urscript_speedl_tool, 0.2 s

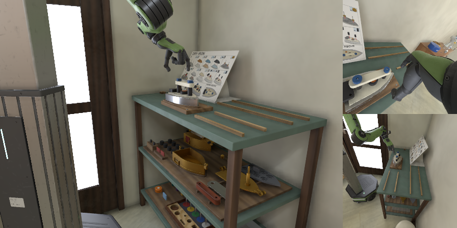R 27 63 995, 12 98 13, 92 -6 -38, 49, tips 15 5 121, 15 94 124, 7 43 74, -10 40 66. Base. Camera 1050, 0 26 97, 100 1 0

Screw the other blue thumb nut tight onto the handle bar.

speedl(in_tool([-0.135, -0.103, -0.119, 0.13, 0.02, -0.43]), a=5)
rq_move(69)
set_thumb([0.003, -0.029, -0.001])
set_index([-0.002, 0.024, -0.006])
set_middle([0.000, 0.000, 0.000])
set_ring([0.000, 0.000, 0.000])
set_base([0.000, 0.000, 0.00])
